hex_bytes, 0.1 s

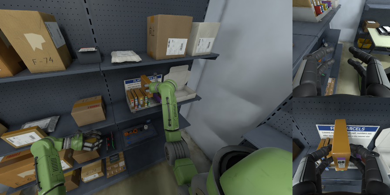R 27 359 650, -34 42 84, 92 -4 39, 37, tips 18 -27 146, 18 26 147, -18 26 146, -18 -27 146. L -306 592 363, 79 45 42, 47 0 -88, 36, tips 18 26 147, 18 -26 146, -18 -26 146, -18 26 146. Base. Head -22 35. Camera 1654, 0 58 81, 100 0 0

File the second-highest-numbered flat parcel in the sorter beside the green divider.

77D8AA8577E37E57E5D30800800800800800800800800800800800800800800800800800800B5C800800800800800800800800800800800800800800800800800
